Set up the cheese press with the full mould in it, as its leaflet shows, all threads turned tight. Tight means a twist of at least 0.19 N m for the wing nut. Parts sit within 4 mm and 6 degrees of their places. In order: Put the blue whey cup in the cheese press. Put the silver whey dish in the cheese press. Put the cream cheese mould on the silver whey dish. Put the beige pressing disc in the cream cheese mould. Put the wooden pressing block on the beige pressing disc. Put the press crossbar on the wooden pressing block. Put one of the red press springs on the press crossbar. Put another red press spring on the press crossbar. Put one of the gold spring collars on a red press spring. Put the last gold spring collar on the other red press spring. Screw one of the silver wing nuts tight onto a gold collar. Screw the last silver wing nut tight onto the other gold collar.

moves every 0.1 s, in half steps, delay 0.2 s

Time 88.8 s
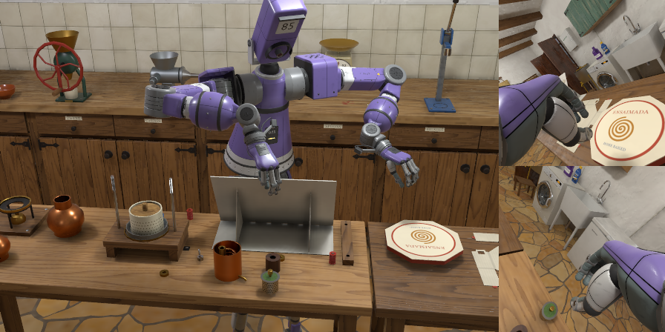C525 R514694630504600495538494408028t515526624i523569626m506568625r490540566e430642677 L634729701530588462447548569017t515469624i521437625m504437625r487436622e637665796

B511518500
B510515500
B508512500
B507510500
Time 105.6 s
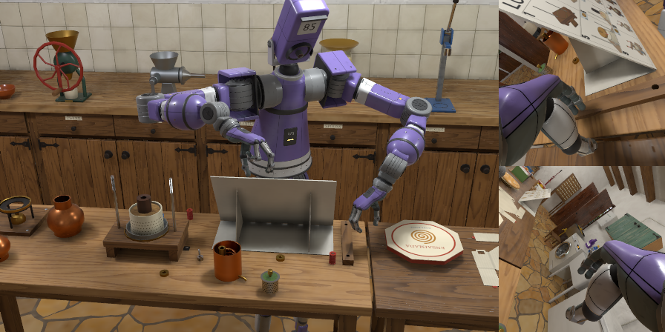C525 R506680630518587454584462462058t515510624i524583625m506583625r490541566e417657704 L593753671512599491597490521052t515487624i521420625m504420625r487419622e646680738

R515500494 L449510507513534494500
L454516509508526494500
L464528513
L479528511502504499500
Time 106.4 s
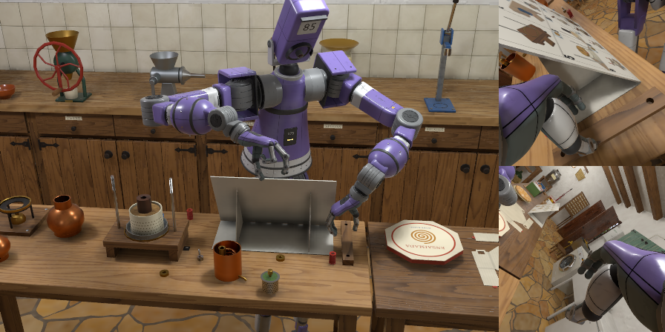C525 R514679626523585453588461473058t515510624i523583625m506583625r490541566e421656696 L577758675516599498598484488052t515487624i521420625m504420625r487419622e635684725

L505514507e502500504
L507530512e503506507
L512546517
L513554520500498500500
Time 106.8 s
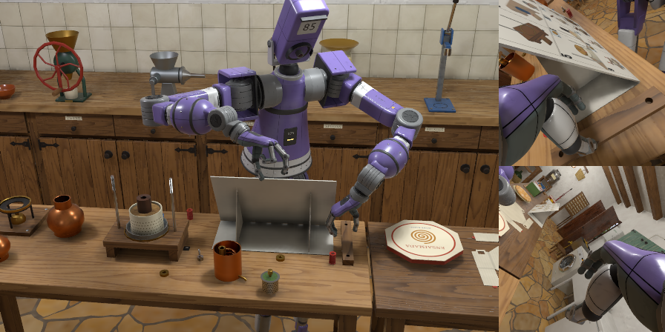C525 R514679625523585453588461473058t515510624i523583625m506583625r490541566e421656696 L578760676516599498598484488052t515487624i521420625m504420625r487419622e636684725

L512548517
L508538514t500496500i500503500m500502500r500503500
L503520507t500494500i500505500m500505500r500505500
L502510504
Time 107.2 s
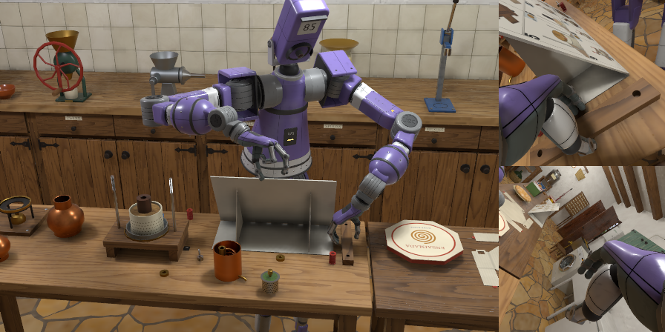C525 R514679625523585453588461473058t515510624i523583625m506583625r490541566e421656696 L580770679516599498598484489052t515487624i521420625m504420625r487419622e636688728

L502504499t500496500i500505500m500504500r500505500
Lt500496500i500505500m500504500r500505500
Lm500504500r500505500
Lt500496500i500504500m500504500r500505500
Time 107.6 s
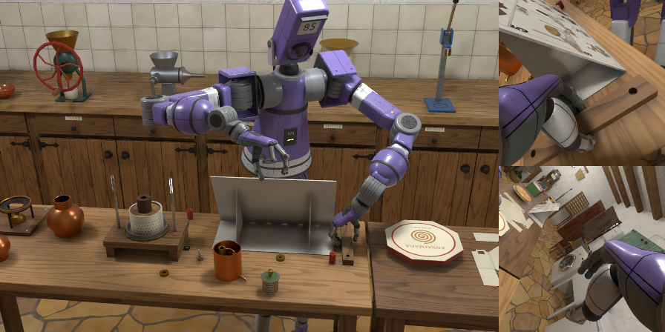C525 R514679625523585453588461473058t515510624i523583625m506583625r490541566e421656696 L581772680516599498598484489040t515481624i521426625m504425625r487425622e635690728

Lt500496500i499500500m500504500r500505500
Lt500501500i500499500m500504500r500505500
Lt500499500i500501500m500499500r501501500
Lt501484496i500509498m500503499r501503499
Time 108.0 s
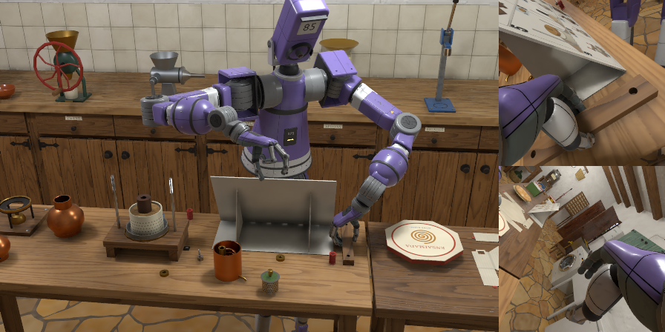C525 R514679625523585453588461473058t515510624i523583625m506583625r490541566e421656696 L581772680516599498598484489034t515479625i521429625m504429625r487430622e635690728

Lt502470491i499517496m500507498r501505498
Lt503462485i499521493m500511496r500507498
Lt503464486
L500498500t503464486i500522493m501511496
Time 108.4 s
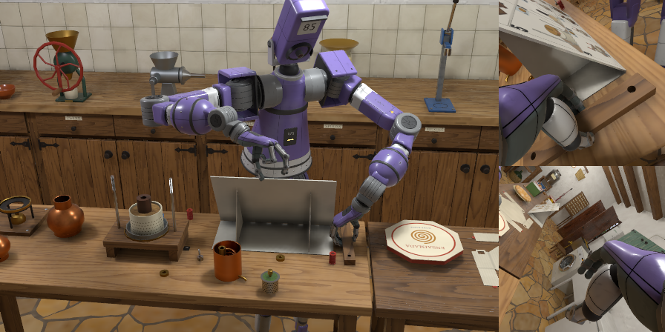C525 R514679625523585453588461473058t515510624i524583625m506583625r490541566e421656696 L581772680516599498598484489031t516476624i521430625m504430625r488431622e635690728

L504490500
L512478502
L525470502
L537468504
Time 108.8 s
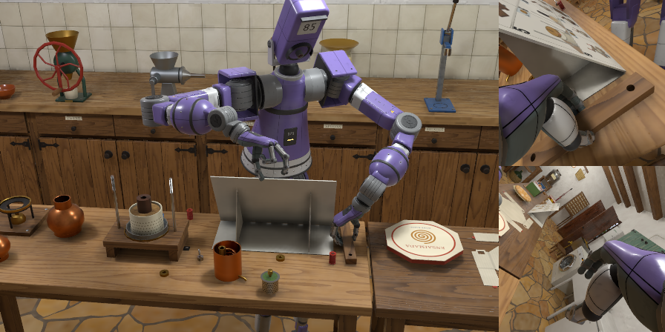C525 R514679625523585453588461473058t515510624i523583625m506583625r490541566e421656696 L581771680516599498598484489030t517476624i521430625m504431625r487432622e636690728

L540472502
L534478503
L520488502
L507496501
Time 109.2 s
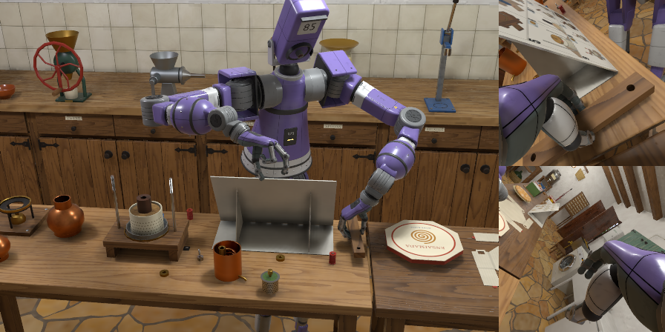C525 R514679625523585453588461473058t515510624i524583625m506583625r490541566e421656696 L588765680516599498598484489030t517476624i521430625m504431625r487432622e640686732

Lt501464486
hold
R498500501 L502496499
R485504505500502500500 L506478499e506482499
R468506507500508500500 L510458498500496500500
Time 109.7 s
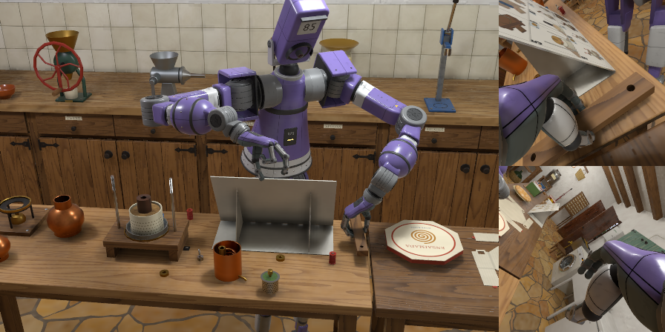C525 R514679625523585453588461473058t515510624i523583625m506583625r490541566e421656696 L590764681516599498598484489030t517476624i521430625m504431625r487432622e641685733

R448510512500514500500 L517442495500484500500
R434516514500516500500 L523438492500470500500
R428516516500518500500 L528434490500462500500
R430516515500518500500 L532432488500458500500
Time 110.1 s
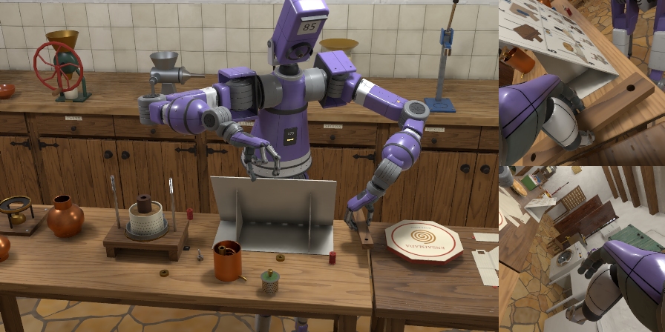C525 R504682627520585451585461466058t515510624i524583625m506583625r490541566e417657705 L593754680516599500599484499030t517476624i521430625m504431625r487432622e645679736

R442512512500514500500 L535430489500458500500t500464486r501506498
R458510509500510500500e488510538 L535432489500460500500e522460530
R480504504500506500500 L535432489500460500500
R494502501 L535434489500460500500
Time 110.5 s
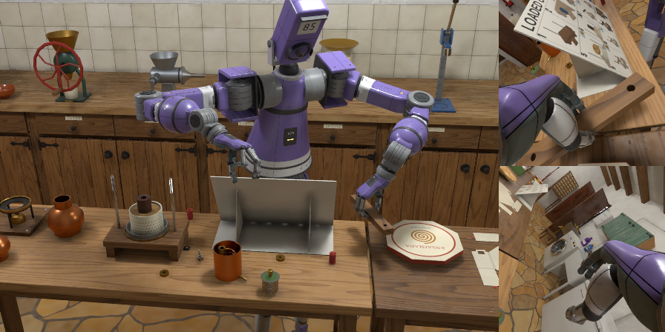C525 R493684630515585449582460458058t515510624i523583625m506583625r490541566e413658714 L599741678515599504596484525030t516476624i521430625m504431625r487432622e649674741

L536432487500460500500
L536432488500458500500
L535432489500460500500
L535432489500460500500
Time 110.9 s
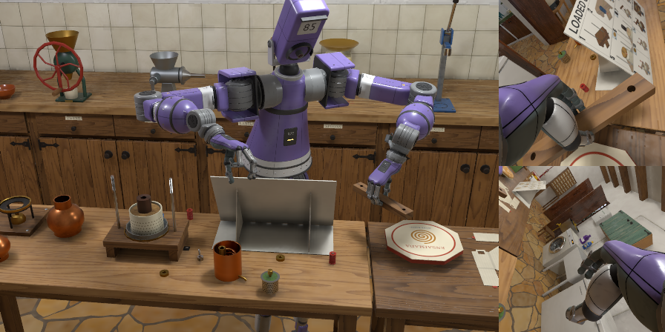C525 R491684630514585449581460456058t515510624i524583625m506583625r490541566e412659717 L607727675514599508585484551030t516476624i521431625m504431625r488432621e652667747

L535432489500460500500
L536430487500458500500e505468515
L536432488500460500500e504468514
L535432489500460500500e502470510
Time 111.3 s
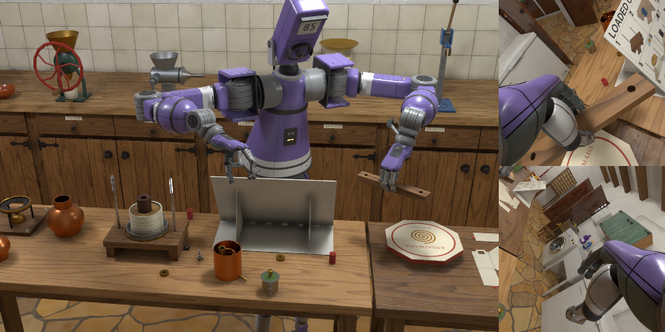C525 R491685630514585449581460456058t515510624i524583625m506583625r490541566e412659717 L614713673511599511566484574030t516476624i521431625m504431625r488432621e654661752

L536432488502458499500
R500498500 L536430488500458500500
L536432488500460500500
L535434489500462500500
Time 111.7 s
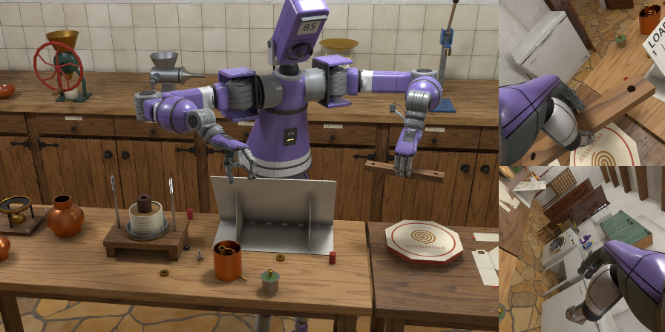C525 R491684630514585449581461456058t515510624i524583625m506583625r490541566e412659717 L622697671506599515538484591030t516476624i521431625m504431625r488432621e655654754

L535434489500462500500
L531438491500462500500
L525452491500470500500
L519462494499478498500
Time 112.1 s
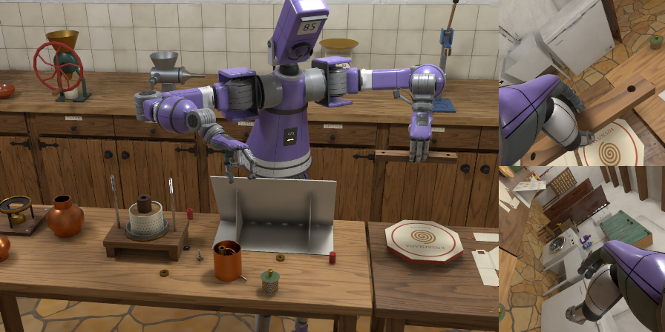C525 R491684630514585449581460456058t515510624i524583625m506583625r490541566e412659717 L628686669502599516515484598030t516476624i521431625m504431625r488432621e654651754

L509480496
hold
L500500500
L500500500500500500500
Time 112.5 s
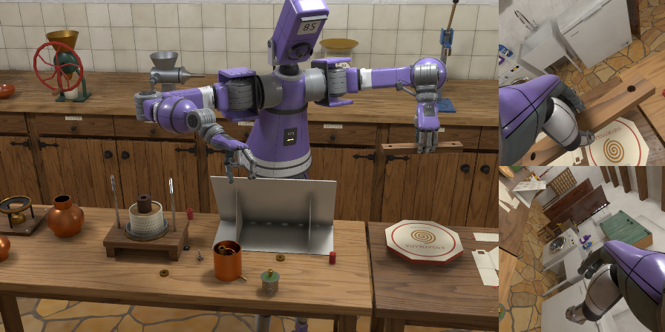C525 R491684630514585449581460456058t515510624i524583625m506583625r490541566e412659717 L631679668500599516502484599030t516476624i521431625m504431625r488432621e654648753

B500500499
B499498492
B498494479
B497490463
B496487449
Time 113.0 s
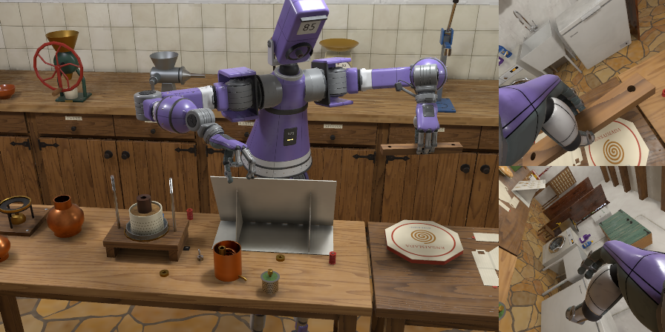C525 R489684631513585449580461455058t515510624i523583625m506583625r490541566e412659718 L630679667500599516503484599030t516476624i521431625m504431625r488432621e653648752

B495484437
B494482430
B493481425
B493482426
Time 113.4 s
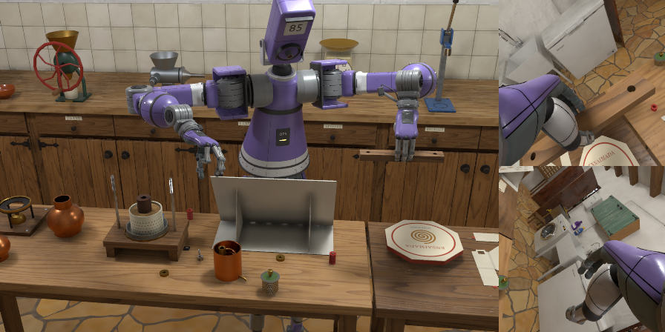C525 R463684639505585448572461443058t515510624i524583625m506583625r490541566e402659734 L608679652503599515518484597030t516476624i521431625m504431625r488432621e646648736

L501498502t499464486 B494482428
B495484435
B495486444
B496489459
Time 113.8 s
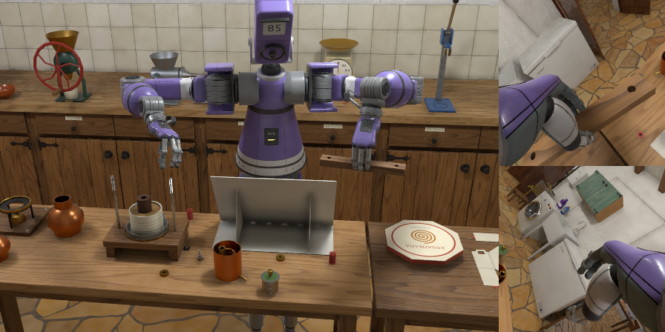C525 R431684656494585448559460429058t515510624i524583625m506583625r490541566e391659762 L576679639506599514539484591030t515476624i521431625m504431625r488432622e630648712

B498493472
B499497487
B500498490
B501495480
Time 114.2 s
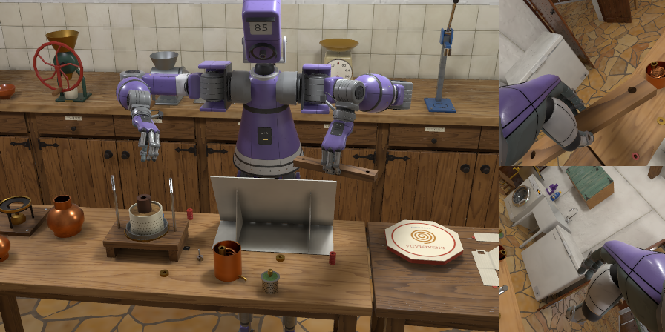C525 R416684668489585448550460423058t515510624i523583625m506583625r490541566e388659780 L557679635508599514548484586030t515476624i521431625m504431625r488431622e618648699

B502490464
Lt502464486 B503486448
B503483437
B503481430
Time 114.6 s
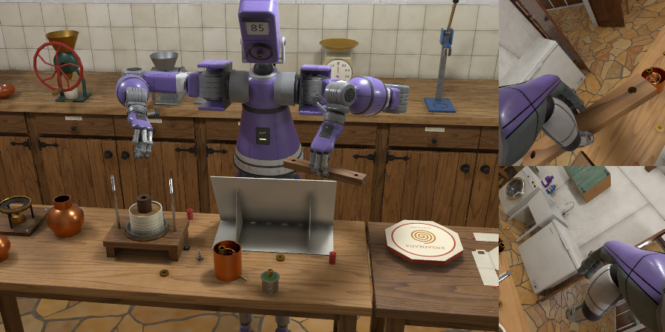C525 R407684675484585450545461420058t515510624i524583625m506583625r490541566e387659788 L547679631508599513554485582030t515476624i521431625m504431625r488431622e612648694

B503480425
B503480423
B502482429
B502483436
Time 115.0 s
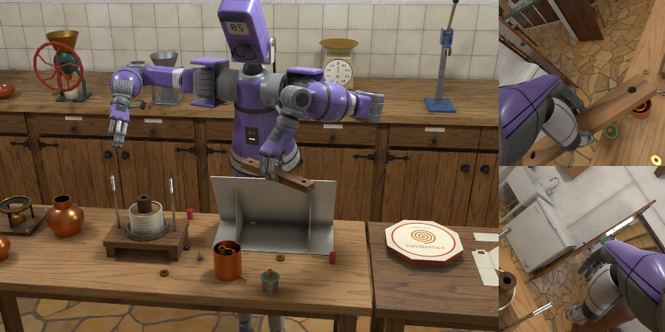C525 R383684698475585454527460412058t515510624i523583625m506583625r490541566e387659812 L510679628511599511570484569030t515476624i521431625m504431625r488431622e589648675

B502486446
B502489458
B501493472
hold
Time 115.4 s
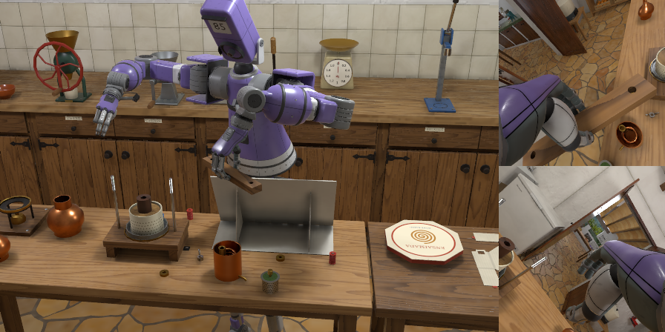C525 R367684723467585459511460409058t515510624i523583625m506583625r490541566e391659835 L480679631513599509581484556030t515476624i521431625m504431625r488431622e564648663

hold
hold
hold
hold
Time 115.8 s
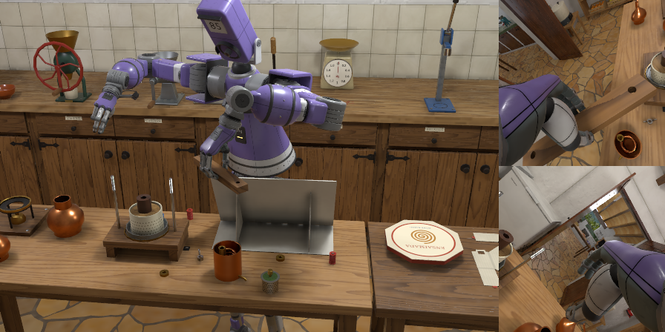C525 R365684727466585460508460409058t515510624i523583625m506583625r490541566e393659841 L474679632513599508583484553030t515476624i521431625m504431625r488431622e557648660

hold
hold
hold
L485502511500494500500
